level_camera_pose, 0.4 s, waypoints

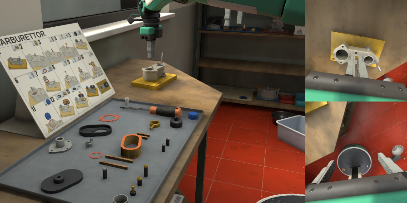R 337 145 1360, 0 100 0, 60 0 80, 110. L -4 284 1346, 1 100 -1, 48 0 88, 6. Base. Camera 404, 0 34 94, 100 -1 0
R584536590500600500560500580110 L499571586501600499548500588006 B500500500

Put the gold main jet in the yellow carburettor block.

L499572586500600499548501588000
